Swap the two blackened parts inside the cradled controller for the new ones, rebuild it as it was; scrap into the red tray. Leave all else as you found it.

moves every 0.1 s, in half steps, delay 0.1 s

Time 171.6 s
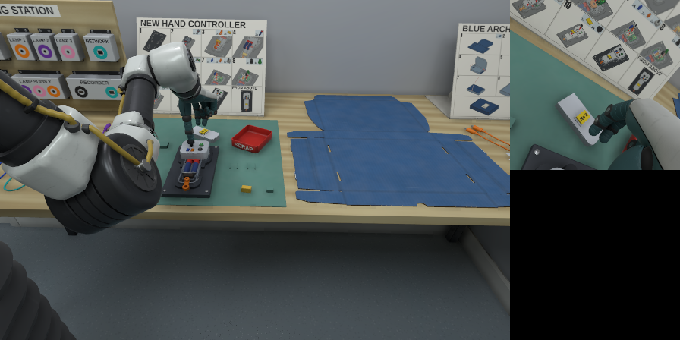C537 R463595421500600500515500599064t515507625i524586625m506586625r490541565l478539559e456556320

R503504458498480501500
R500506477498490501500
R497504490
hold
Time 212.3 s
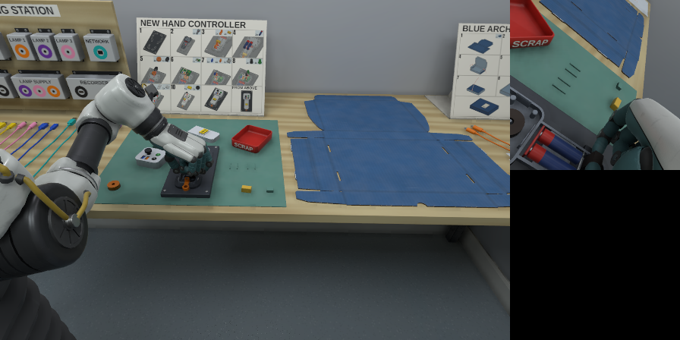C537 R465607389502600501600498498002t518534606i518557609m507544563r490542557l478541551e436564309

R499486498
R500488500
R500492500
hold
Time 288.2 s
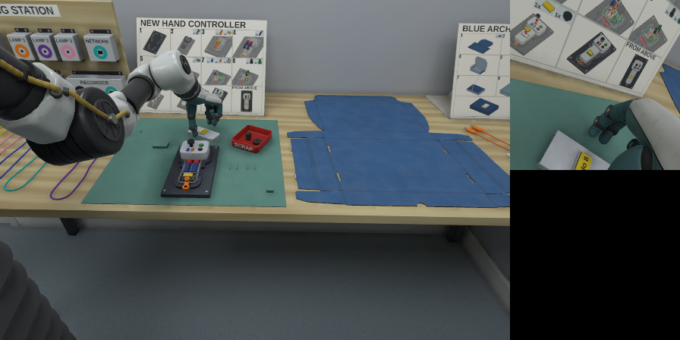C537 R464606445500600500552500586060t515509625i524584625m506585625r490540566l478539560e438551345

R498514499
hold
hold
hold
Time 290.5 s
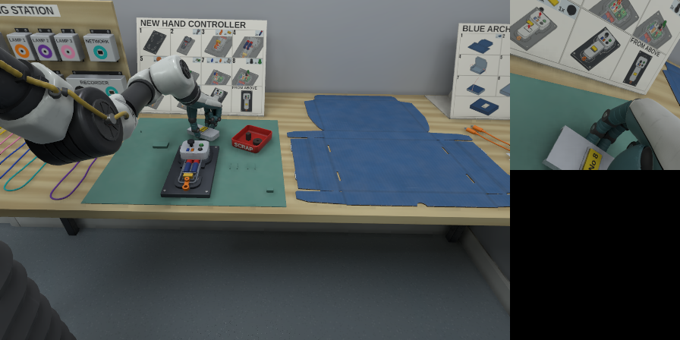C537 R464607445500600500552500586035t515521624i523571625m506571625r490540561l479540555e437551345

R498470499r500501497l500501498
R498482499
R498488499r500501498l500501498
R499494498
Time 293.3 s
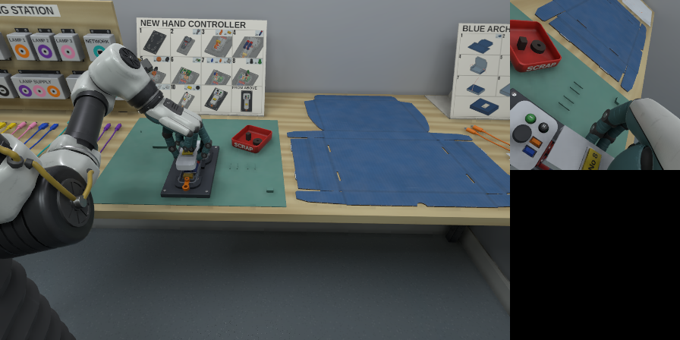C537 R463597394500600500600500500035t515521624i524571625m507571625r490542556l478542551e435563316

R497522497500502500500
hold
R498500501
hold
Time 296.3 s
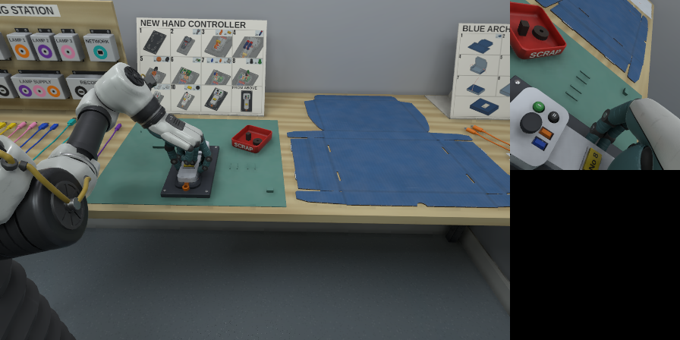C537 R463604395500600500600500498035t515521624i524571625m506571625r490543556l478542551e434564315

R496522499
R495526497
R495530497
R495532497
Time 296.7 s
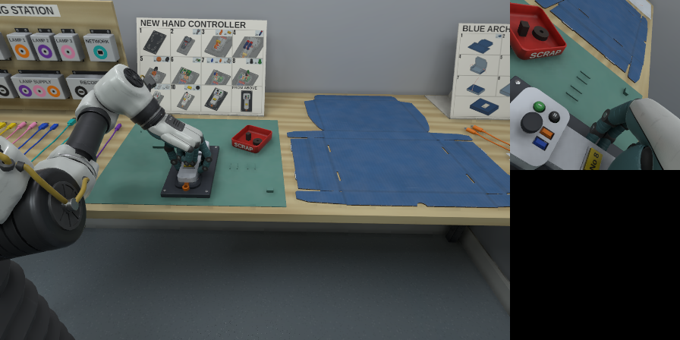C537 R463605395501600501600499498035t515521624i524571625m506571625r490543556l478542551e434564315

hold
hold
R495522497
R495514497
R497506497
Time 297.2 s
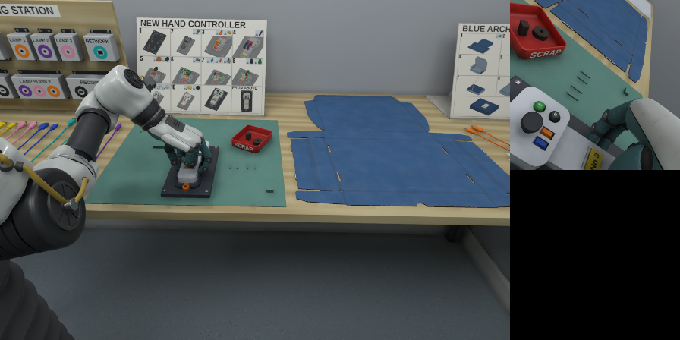C537 R463605395501600501600499498035t515521624i524571625m506571624r490543556l478542551e434564316

R498498499
R498496499
R498494499
hold
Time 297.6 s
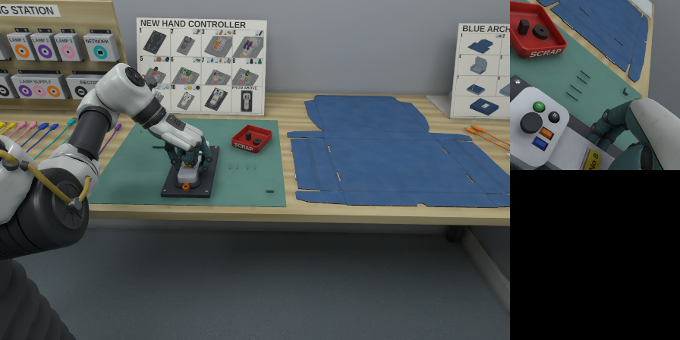C537 R463605395500600499600500498035t515520624i524571625m506571625r490543556l478542551e434564315

R498494499
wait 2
Rt501521495i499490498m500490497
R498494499t500499500i500499500m500499500
Rt500498500i500502500m500502500
Rt500496500i500504500m500504500
Rt500491500i500510500m500510500r500499502l500499501
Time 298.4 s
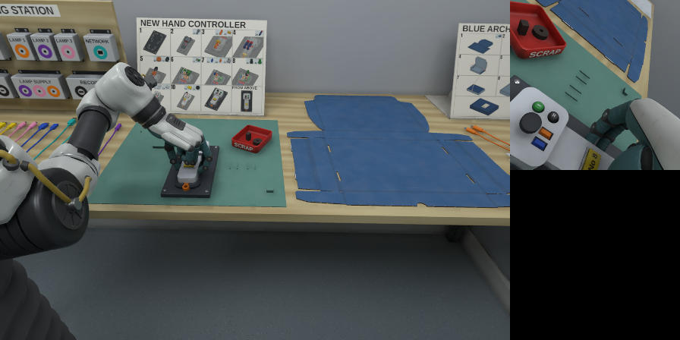C537 R463604395500600499600500498039t516518624i524572626m507573626r490543556l478542551e434564315

Rt500489500i500513500m500513500r500500504l501497503
Rt500493500i500509500m500509500r500498506l501498505
Ri500503500m500503500r500499503
Rt500501500r500500502l500500502
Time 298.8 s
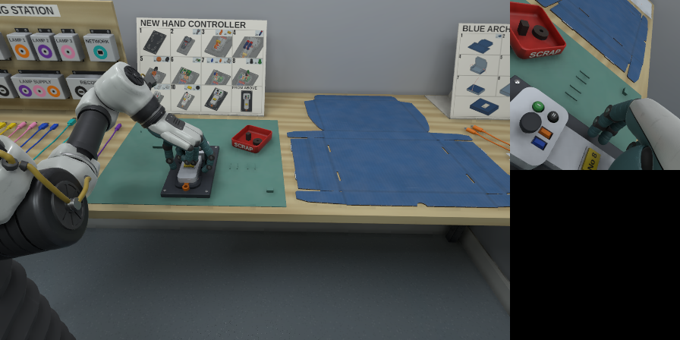C537 R463604395500600499600500498061t515508624i524585626m507585626r490542560l479539554e434564315

Rr500500502l500501503
R498492499
R498482499r500500502
R498464499500498500500r500500502l500500501
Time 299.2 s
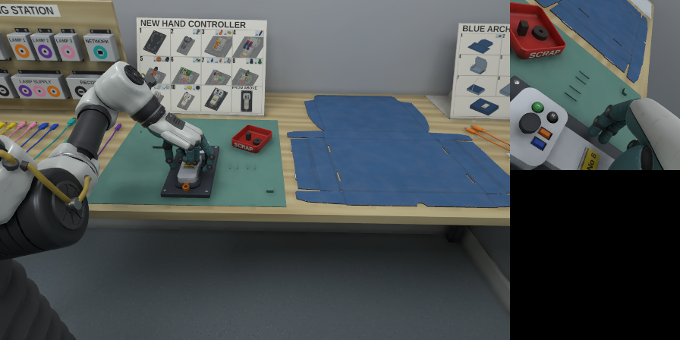C537 R463603395500600499600500498060t515509624i524584626m507585626r490541563l478540558e434564315

R498444501500494500500
R494434500500484500500r500499501l500499501
R489438499500474500500r500499501
R488448495500466500500
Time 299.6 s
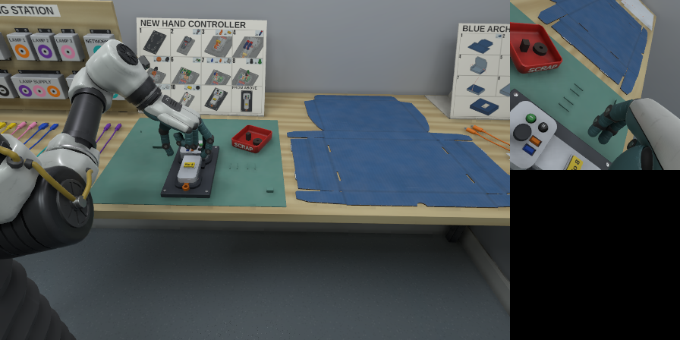C537 R462592395500600499600500507060t515509624i524584626m507585626r490541565l478539559e435564316

R488456495500464500500
R489462497500464500500
R487462499500464500500
R489468497500470500500
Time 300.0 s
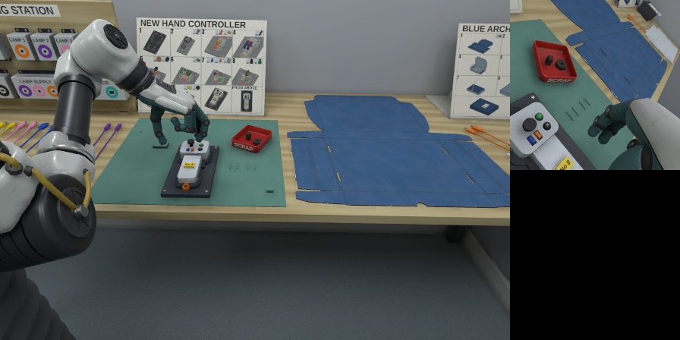C537 R460583394500600499595500532060t515509624i524584626m507585626r490540566l478539559e438564312

R491476498500478500500
R494486500500488500500
hold
hold
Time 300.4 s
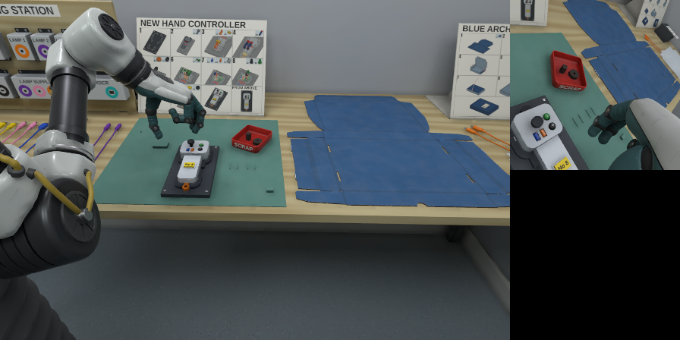C537 R459579394500600499589500545060t515509624i524584626m507585626r490540566l478539559e440564310

hold
hold
hold
hold
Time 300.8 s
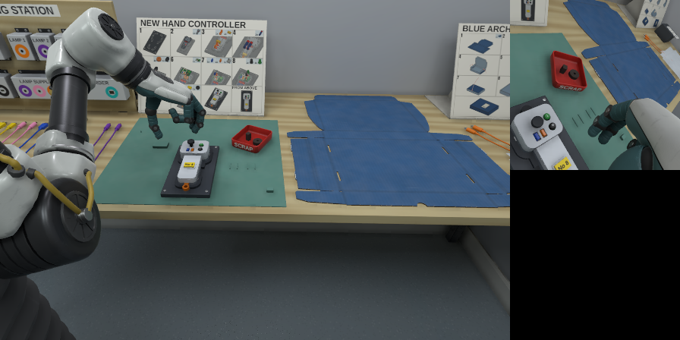C537 R459580394500600499589500545060t515509624i524584626m507585626r490540566l478539559e440564310

hold
hold
hold
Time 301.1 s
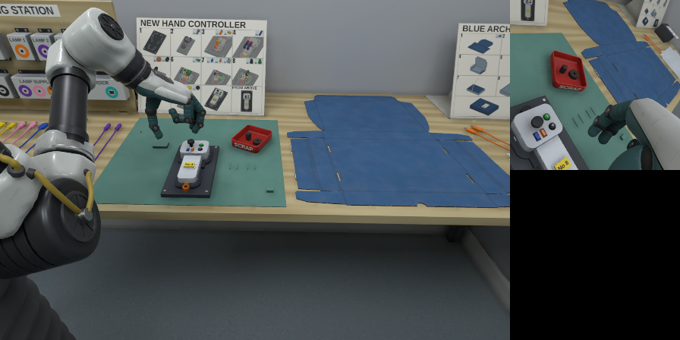C537 R459580394500600499589500545060t515509624i524584626m507585626r490540566l478539559e440564310

hold
hold
hold
hold
hold
hold
R498496499500498500500
done
